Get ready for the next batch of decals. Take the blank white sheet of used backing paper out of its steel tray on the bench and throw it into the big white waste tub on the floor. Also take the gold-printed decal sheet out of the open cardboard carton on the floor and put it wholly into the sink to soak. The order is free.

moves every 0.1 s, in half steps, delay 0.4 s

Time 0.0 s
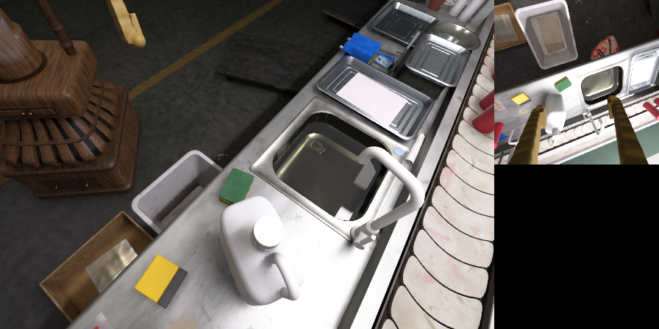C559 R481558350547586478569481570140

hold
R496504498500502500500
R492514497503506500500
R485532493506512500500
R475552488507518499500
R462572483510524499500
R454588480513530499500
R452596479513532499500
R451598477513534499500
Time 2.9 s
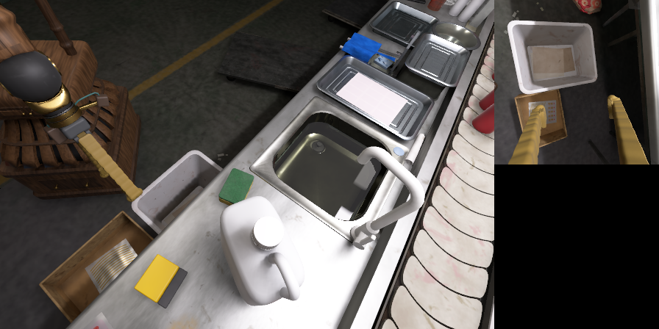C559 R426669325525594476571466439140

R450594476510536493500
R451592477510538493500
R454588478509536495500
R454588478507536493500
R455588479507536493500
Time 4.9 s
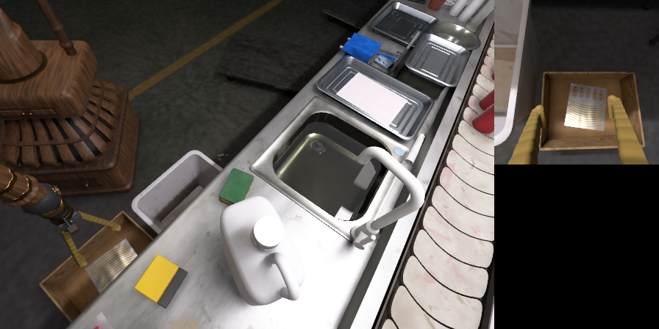C559 R378767303520596479446493416140

R472606485500514497500
R474606484500510497500
R478598485
R483582488
R488560490499502501500
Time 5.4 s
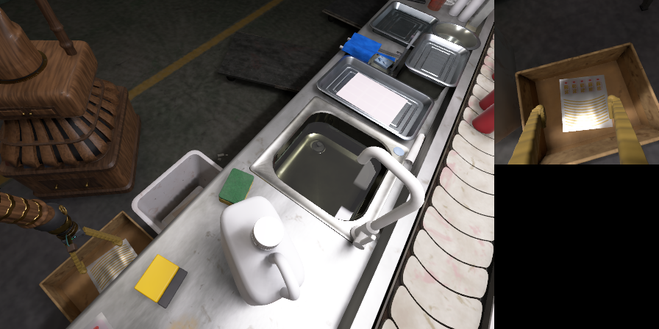C559 R369796298520596479428500431140

R492538494
R496520498
hold
R500500500
hold
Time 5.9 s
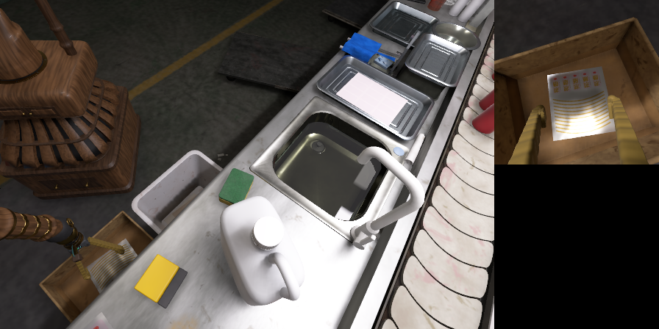C559 R364818294520596479425500433140

hold
R501506499
R503516497
R503536494500498500500
R504556493
R507576490
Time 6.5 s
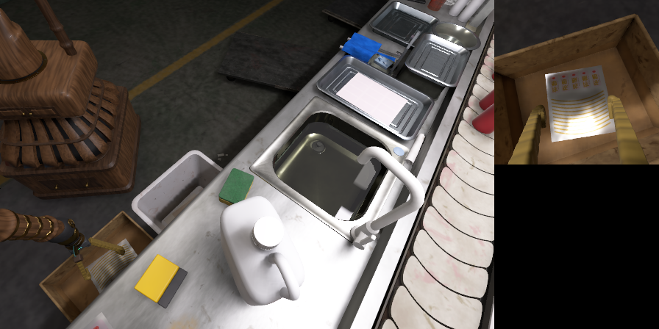C559 R364820295519596478425500433140

R509590486499498499500
R507588487
R505572490
R504548493
R503530497
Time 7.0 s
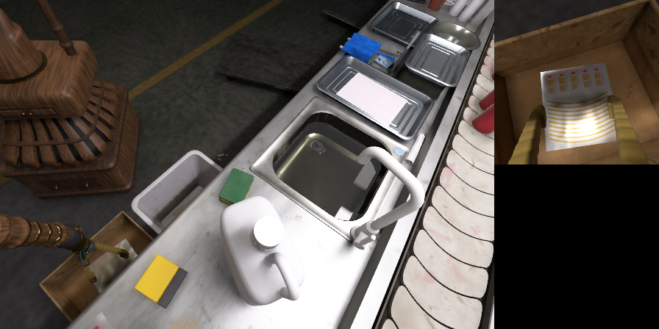C559 R366834292520596479426500433140

R503520497
R501516499499498501490
R499510501
R499506501500500500480
R499506501
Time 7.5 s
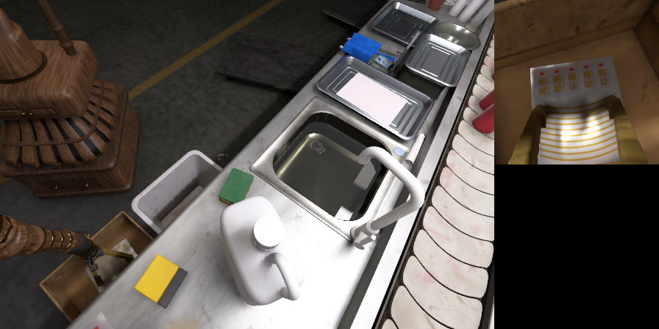C559 R367849290520596479427500432140

R499506501500500500490
R499506501500500500490
R498506504499500499490
R498506504499500499490
R498504504500500500490
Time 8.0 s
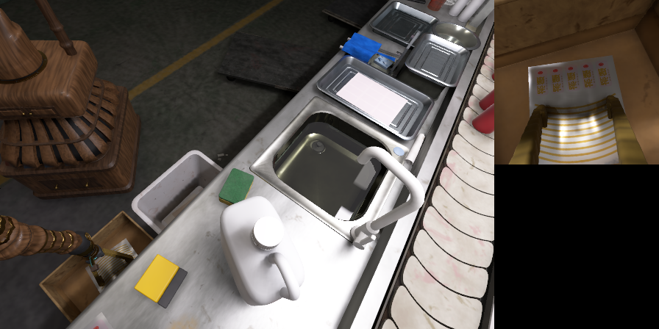C559 R367851290520596479427500432134

R497504503500500500490
R499504501500500500490
R499504501500502500490
R499504501500502500490
R499502501500500500490
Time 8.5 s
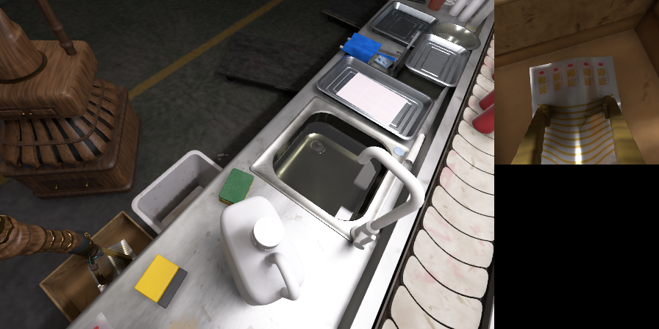C559 R366850291520596479427500431118

R500502503500500500490
R501502501500500500490
R500504500500500500490
R500502500500500500490
R500502500500500500490
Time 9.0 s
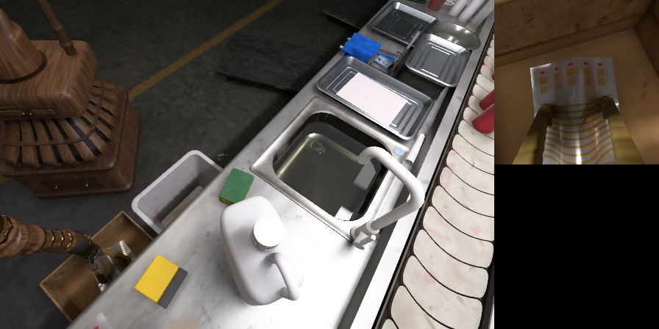C559 R366850291520596479427500432109

R500502500500500500490
R500502500500500500490
R500502500499500499490
R500502500499500499490
R500502500500500500490
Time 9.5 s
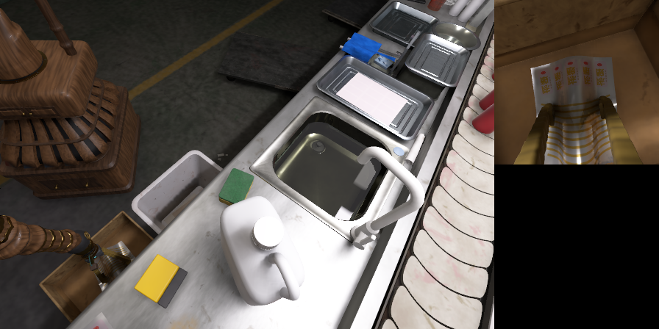C559 R366850291520596479427500432099

R500502500500500500490
R500502500500500500490
R500502500500500500490
R500502500500502500490
R500502500500502500490
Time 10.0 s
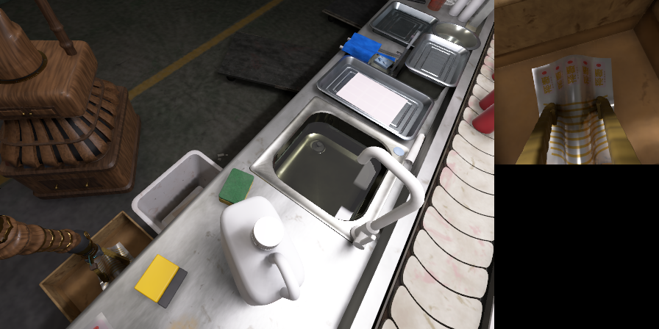C559 R366849291520596479427500431088

R500502500500500500490
R500504500500500500490
R500504500500500500490
R500504500500500500490
R500504500500500500490
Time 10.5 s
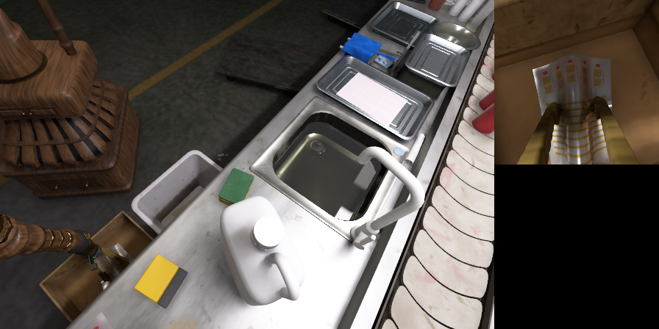C559 R366849291520596479427500432080

R500504500500500500490
R500500500500500500490
R500492500499500499490
R500484500499500499490
R500478500500500500490
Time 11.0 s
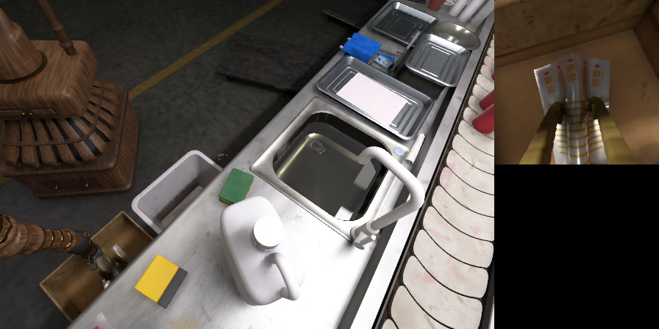C559 R366849291520596479427500432063

R500470500500500500490
R501464499500500500490
R501452499500500500490
R500434500500500500490
R500424500500500500490
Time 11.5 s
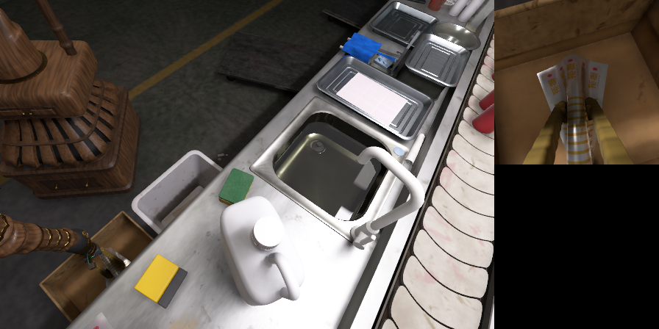C559 R366845291520596478427500432039

R500426500501500501490
R500442500503500500491
R500462500501500499493
R500480500
R501492499501500501495
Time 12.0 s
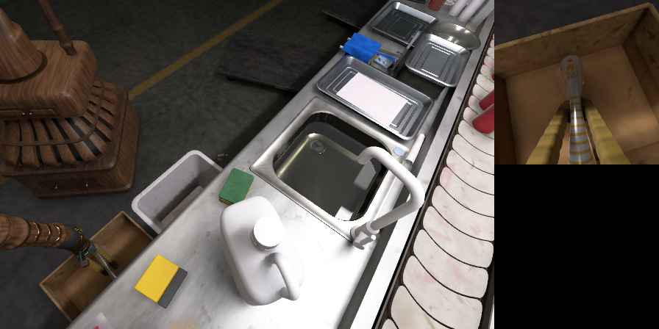C559 R366829291520595478427500432015

hold
hold
hold
hold
hold
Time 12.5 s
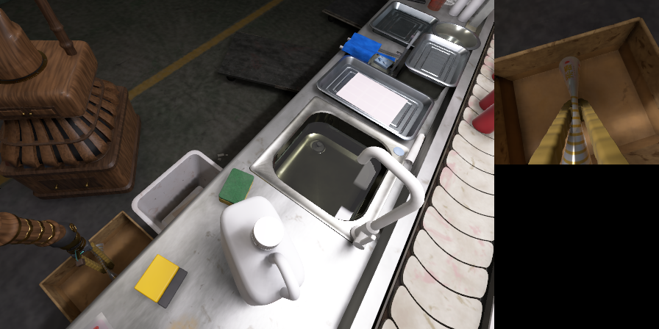C559 R366822291520596479427500432002

R499490501500502500500
R500476500500504500500
R500454500499508501500
R500432500499510501500
R499410499500514503500
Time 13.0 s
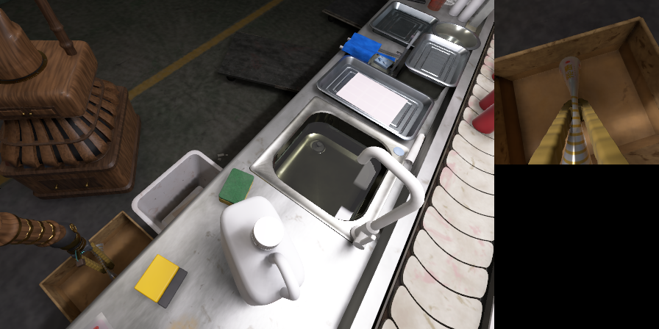C559 R366822291520596479427500432001

R500396500500516503500
R504390504500516503500
R510390507501514501500
R518390513501512501500
R526394519501508501500
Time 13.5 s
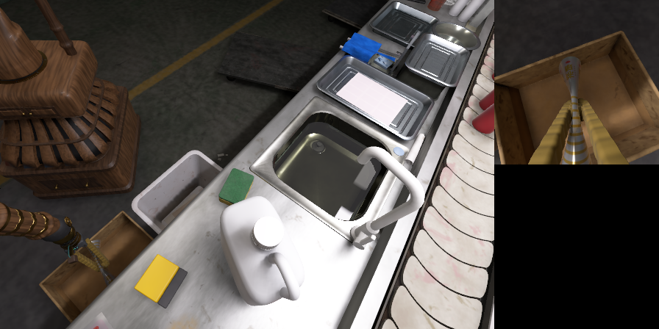C559 R366804291517596476420499439001

R535398525
R540402531
R547406535501498499500
R553408538503496497500
R553410541503494497500
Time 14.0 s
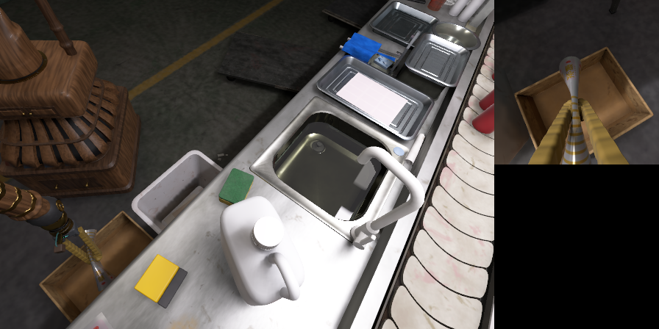C559 R370775295513596474415498448001

R553410541503494497500
R554412540501494499500
R554412540503492500500
R554410540504492499500
R554410540503494497500
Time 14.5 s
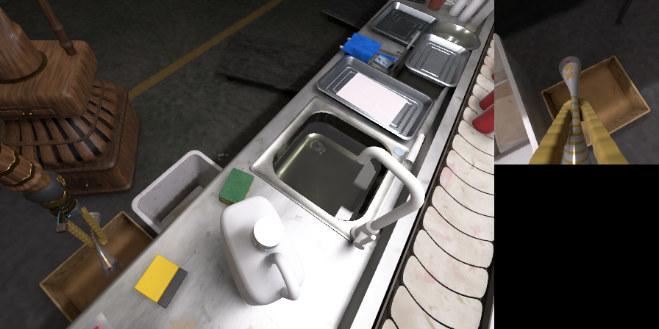C559 R384750305515596475416499446001

R554410542503494497500
R553410541503494497500
R554410540501492499500
R554412540501492499500
R554412540503494497500
